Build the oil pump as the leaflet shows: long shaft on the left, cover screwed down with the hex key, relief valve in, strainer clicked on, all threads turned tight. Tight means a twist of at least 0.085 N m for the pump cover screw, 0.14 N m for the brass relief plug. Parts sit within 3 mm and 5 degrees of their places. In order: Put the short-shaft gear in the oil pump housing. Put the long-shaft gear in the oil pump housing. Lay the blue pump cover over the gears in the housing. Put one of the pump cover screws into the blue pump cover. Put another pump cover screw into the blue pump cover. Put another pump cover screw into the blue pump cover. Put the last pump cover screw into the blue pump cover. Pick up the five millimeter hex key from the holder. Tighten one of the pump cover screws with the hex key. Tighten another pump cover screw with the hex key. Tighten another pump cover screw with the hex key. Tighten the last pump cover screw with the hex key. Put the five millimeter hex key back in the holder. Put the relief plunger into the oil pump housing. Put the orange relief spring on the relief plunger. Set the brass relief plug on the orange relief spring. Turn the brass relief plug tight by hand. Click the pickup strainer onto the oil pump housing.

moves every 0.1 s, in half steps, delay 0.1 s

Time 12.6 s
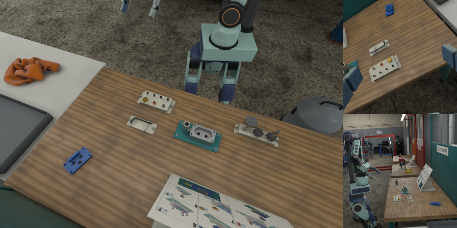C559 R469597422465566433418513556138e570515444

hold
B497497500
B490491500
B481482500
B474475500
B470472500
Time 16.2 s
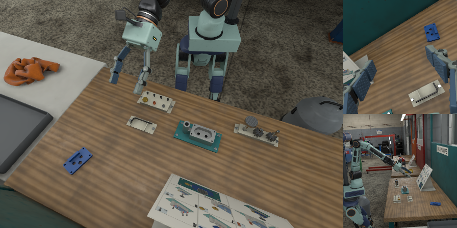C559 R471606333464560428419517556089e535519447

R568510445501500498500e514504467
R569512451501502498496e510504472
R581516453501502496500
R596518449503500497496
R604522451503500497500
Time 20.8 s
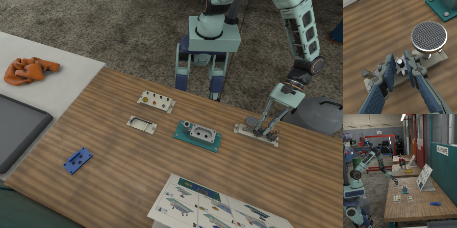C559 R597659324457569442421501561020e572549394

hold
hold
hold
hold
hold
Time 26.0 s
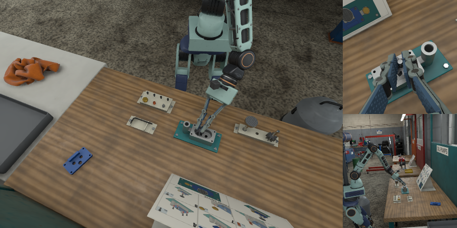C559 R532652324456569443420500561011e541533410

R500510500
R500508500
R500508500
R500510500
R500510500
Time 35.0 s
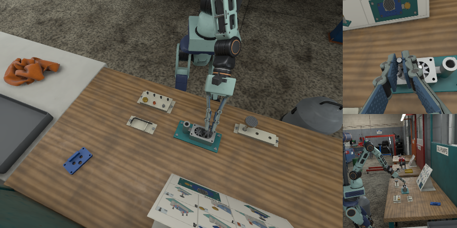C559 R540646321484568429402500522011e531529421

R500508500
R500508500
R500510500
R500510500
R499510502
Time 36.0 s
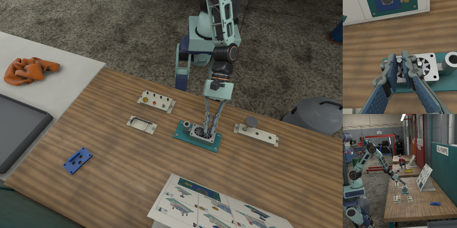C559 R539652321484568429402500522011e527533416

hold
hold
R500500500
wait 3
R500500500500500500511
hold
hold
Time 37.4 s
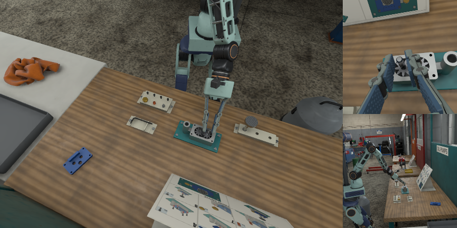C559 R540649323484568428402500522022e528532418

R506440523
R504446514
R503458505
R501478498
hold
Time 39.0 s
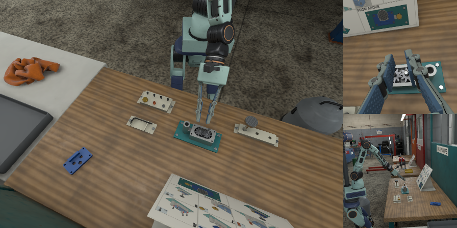C559 R532636325484568429402500522022e530522430

hold
hold
hold
R476504495500502500503
R449508489500506500508
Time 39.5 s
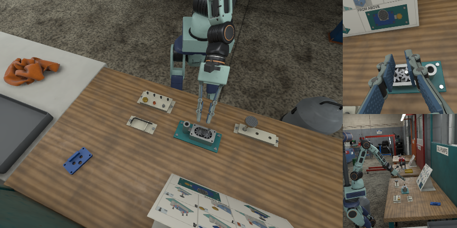C559 R532636325484568429402500522022e530522430

R423514486501510498500
R411516482502510499506
R399518481502512499500
R392518478501512498507
R387518479500514500500
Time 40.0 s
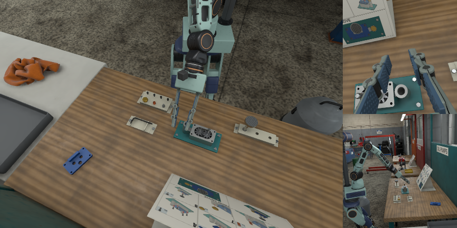C559 R508640320478569432405500531038e522525427

R387518479502514501507
R389520480502514501500
R389520480501514498507
R389520480501514498500
R387520479502514501507
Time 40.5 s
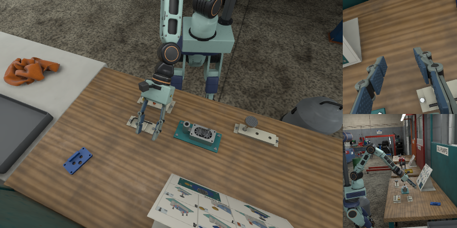C559 R477645315470571436410501543055e511533421

R390520478502512501500
R392518478500512500507
R387520479500514500500
R390520478502514501507
R390520476502514501500
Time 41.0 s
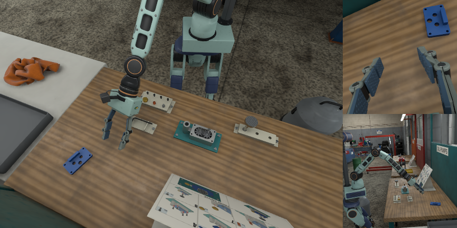C559 R446651310463572441415501553069e507543409

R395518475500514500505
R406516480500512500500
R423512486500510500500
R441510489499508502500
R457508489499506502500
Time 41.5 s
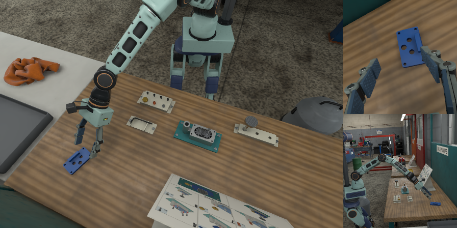C559 R421655305458573446421501562078e510560392

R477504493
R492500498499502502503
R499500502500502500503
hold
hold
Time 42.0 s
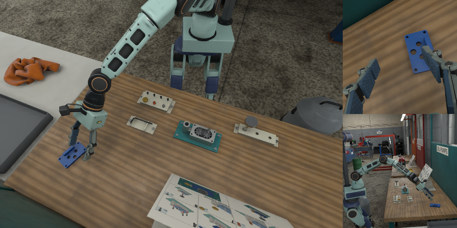C559 R417656304457573448423500564081e508566389

hold
hold
R486498513
R471498527499500502500
R463498535
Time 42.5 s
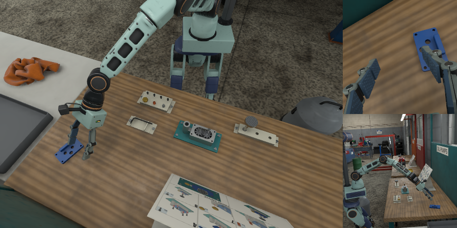C559 R414656307456573448423500564081e506565391

R465498533500498500500e462490529
R471498529e467492526
R476498524e478496518
R488500511e489498509
Re498500501
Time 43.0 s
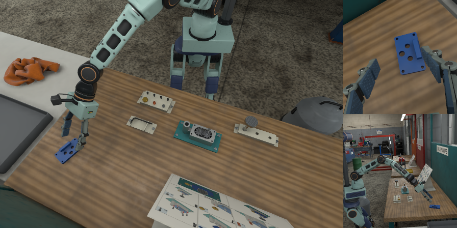C559 R407656314457573447422500563081e499563396

hold
R500500500
R498502501500500500492
R484516497500502500500
R471534493498504499488
R466546488
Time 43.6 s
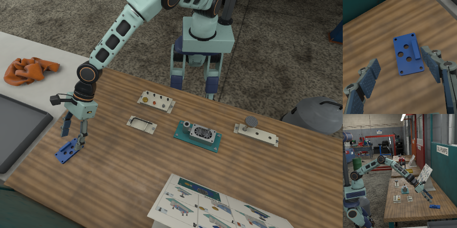C559 R405657313456573447423500564075e499565395

R467546484
R476540482
R484530485499502502500
R492512491
hold
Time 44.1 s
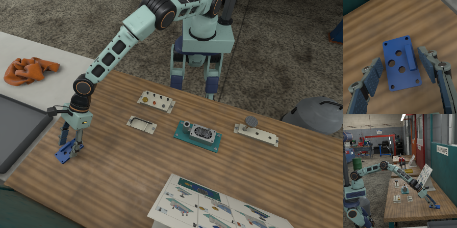C559 R398668309456573448424500565069e493580392

hold
hold
R500500500500500500478
hold
hold
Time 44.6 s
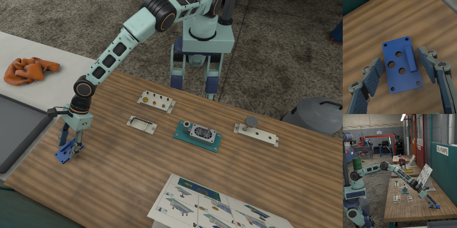C559 R398668309455573448424500565061e493581392

hold
hold
hold
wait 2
R500482500
R502462499502498501500
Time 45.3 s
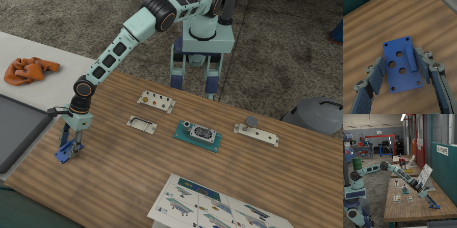C559 R398668309455573448424500565057e494580392

R520448489505488506500
R541450475510474509500
R561454462514462515500
R579454452520450518500
R588454449521446521500
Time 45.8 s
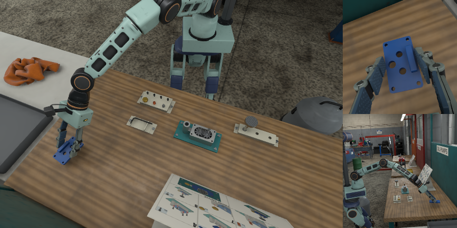C559 R406656304460574445414490550057e498572392

R588456449523444521500
R588466457523444521500
R589472466521444521500
R590480472521444521500
R588484478521444521500
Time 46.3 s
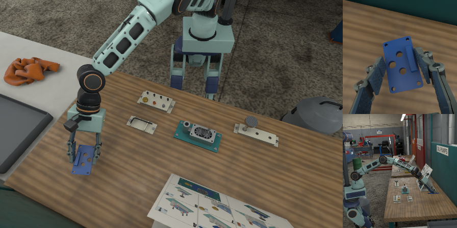C559 R430646292474579445406466496057e507565391

R589488480521442521500
R588490484521444521500
R585492488521444521500
R585492494521442521500
R582494499521442521500
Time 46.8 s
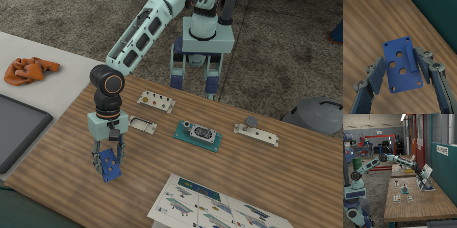C559 R456643287486586452435455438057e516560389

R581496501521442521500
R579496502520444518500
R573496507520444518500
R572496511520442518500
R571498513520442518500
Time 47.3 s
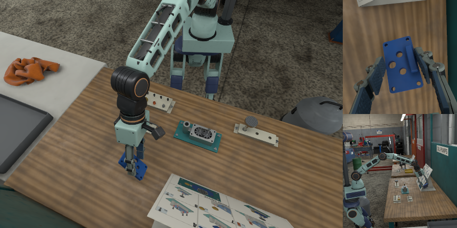C559 R475642287491592463481462410057e522557388

R568498516522442519500
R566498517522442517500
R563498519520442516500
R558498521520444516500
R557498525523444515500
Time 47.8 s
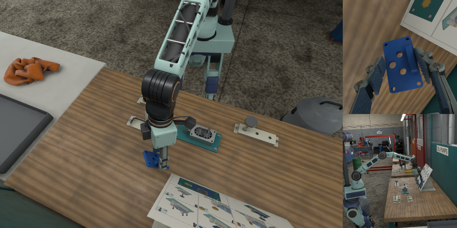C559 R495642292491597479543484411057e531555387

R555498525523442515500
R553498526523440515500
R550498527523442513500
R548496527525442514500
R544496528525444514500
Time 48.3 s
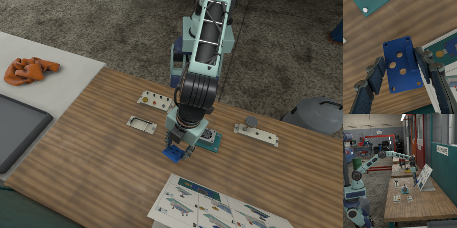C559 R509641299485599494584510447057e539554387

R542496529526444512500
R540494528526444512500
R538494528528444512500
R538494528530444513500
R536492527530446511500
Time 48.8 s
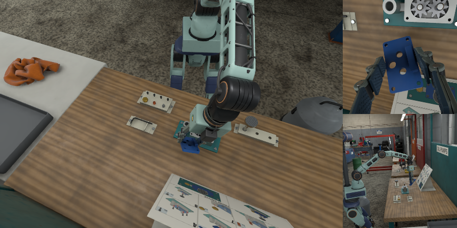C559 R519640306474596507596527497057e545554386

R533492529533446510500
R531492528533446510500
R532494526535446510500
R529496527536448511500
R528500527536450511500
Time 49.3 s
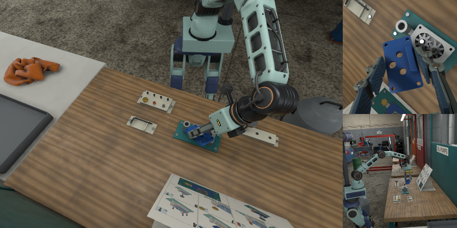C559 R528638313458589518580528553057e553556385

R526502524538452511500
R526502524539454509500
R523504521535460508500
R518506518529466508500
R511520512517480505500
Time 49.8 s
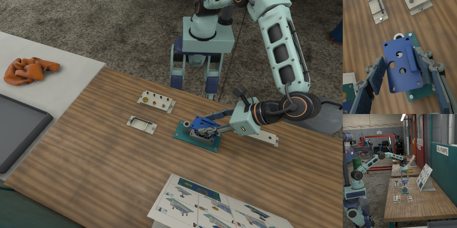C559 R536639320439575525544506590057e563560384

R505534504508492502500
R499526502
R500508500
hold
hold
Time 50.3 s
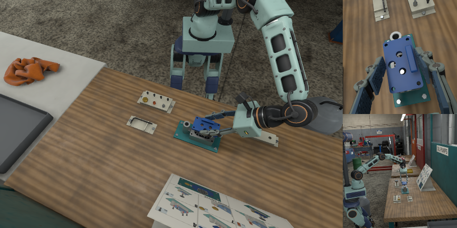C559 R537644321435572525538501593057e565563383

hold
R498500499
R497502497
R497506497
R498508499
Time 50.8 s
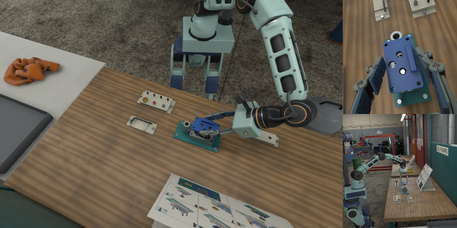C559 R537644320436572525538501593057e564563383

R500508500
R500510500
R500510500
R500510500
R500508500
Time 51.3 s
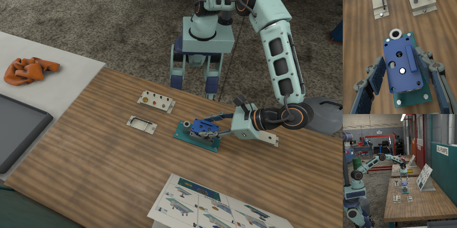C559 R537647320436572525538501593057e564564382

R500510500
R500510500
R500510500
R500510500
R500510500
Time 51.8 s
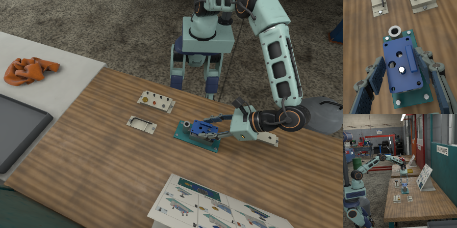C559 R537650320436572525538501593057e565566382

R500510500
R500508500
R500508500
R502508501
R502510501
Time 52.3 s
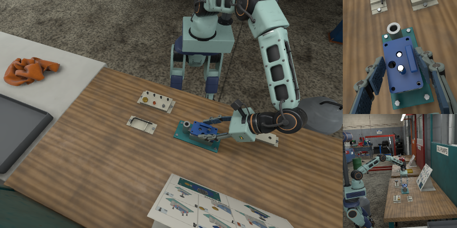C559 R536653320436572525538501593057e565567381

R500510500
R500510500
R500510500
R500510500
R499508502
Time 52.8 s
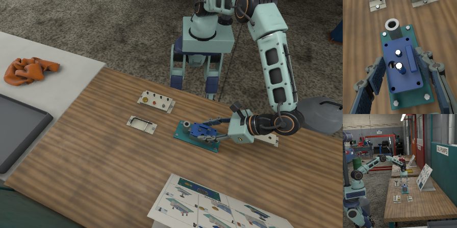C559 R537656320435572525538501593057e565569380

R499506502
R499506502501500498500
hold
hold
R500500500500500500500
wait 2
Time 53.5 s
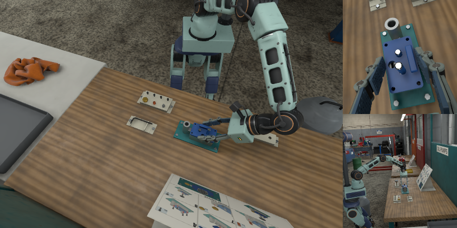C559 R537656320435572524538502593057e565568381

hold
R500500500500500500512
hold
hold
hold
R502492499502500499500
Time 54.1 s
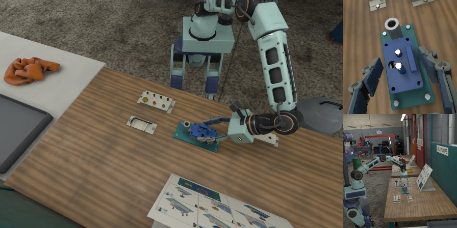C559 R537656320435572524538502593069e565568381

R507472498
R506452502501500496497
R495438515498496491500
R473438534495492482492
R449458558494488471500
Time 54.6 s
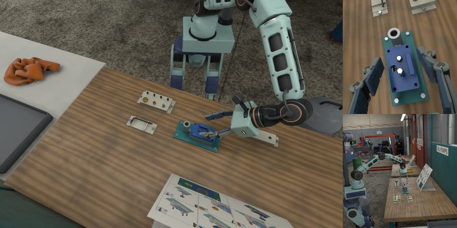C559 R536645322439576523536500593064e563561384

R434480576494484465491
R430492582492484462500
R429496583493484460491
R429498583493484460500
R428500583492484462492
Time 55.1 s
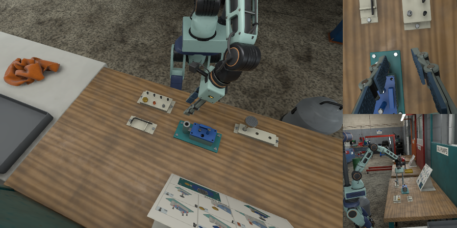C559 R518641343465593509520498598044e544532408

R428500581492484462500
R435508572494486465495
R447526559496488472500
R460540543497490480500
R473538528500494487500
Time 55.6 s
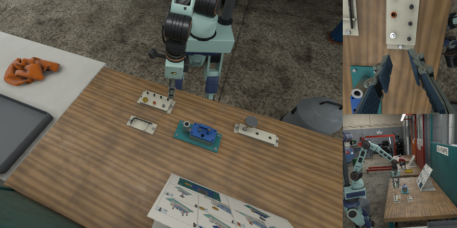C559 R501646364496600500506500600033e528523428

R482528520500496492500
hold
R499504502
R502500501500500500500
R500500500
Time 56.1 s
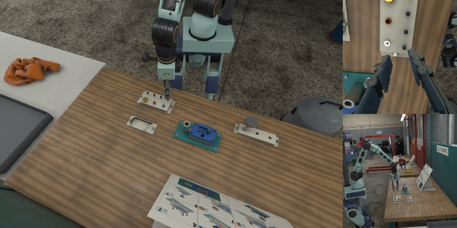C559 R498650366500600500504500600033e525524428

hold
R499508502500500500489
R499528510
R498544514501502502485
R499552512
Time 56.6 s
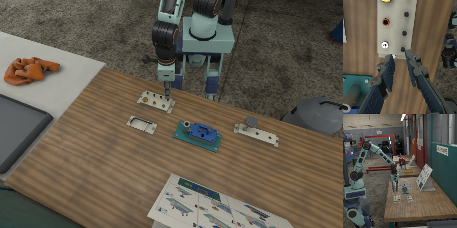C559 R498656368499600500504500600017e523525426

R500550508
R499540504
R499526502
R502512501
R502504501
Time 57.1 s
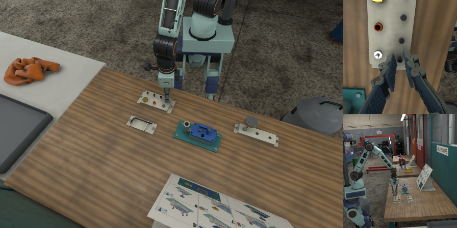C559 R498665369499600501505499600017e521528421

hold
R500500500500500500483
hold
hold
hold
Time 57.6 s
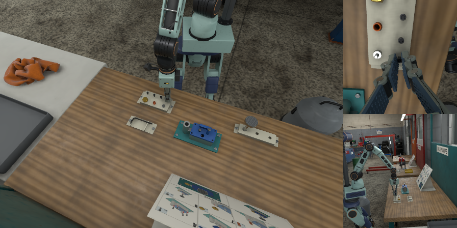C559 R498665369499600501505500600009e521528421

hold
hold
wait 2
R500484500
R500468500
R502456501
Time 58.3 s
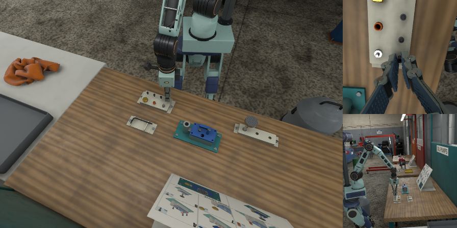C559 R498663369499600500505500600008e521528422

R503448497
R512438489500502500500
R523430478500504500500
R541428460502508499500
R555438447502510499500
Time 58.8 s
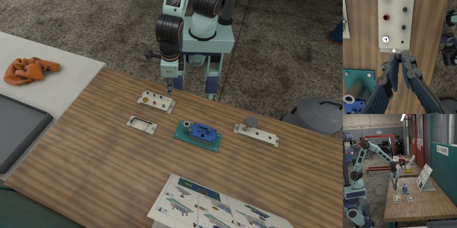C559 R503644364499600500508500600008e528522430

R567462434502514499500
R578486427502516499500
R581502422502516499500
R581502422502516501500
R581500424500516500500
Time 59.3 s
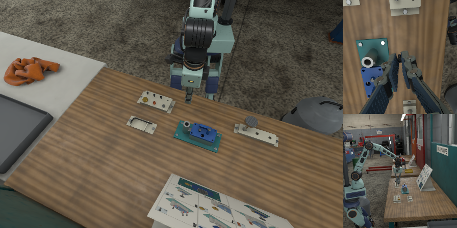C559 R521639347499600503521498598008e532525422

R580502426501516498500
R578506427501516498500
R573512430500516500500
R561524441500512500500
R544536457498508499500
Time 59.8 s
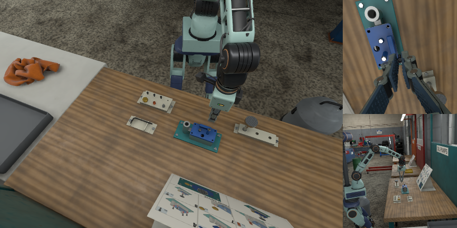C559 R542641326499600504535496593008e538535405

R524542476499506498500
R509538492
R500522500
hold
hold
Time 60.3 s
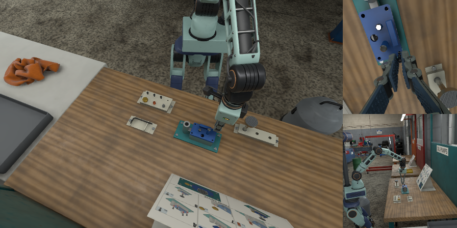C559 R547649322500600504538496592008e540541397

R500500500
hold
R498504501
R497508503
R498512501
R498512499
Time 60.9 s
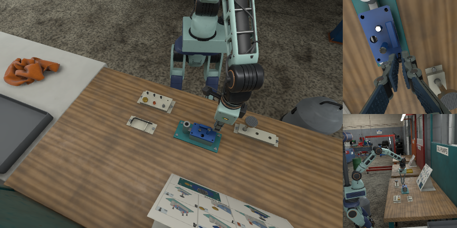C559 R546650322500600504538496592008e540541397

R500510500
R499510502
R499512502
R500512500
R500510500
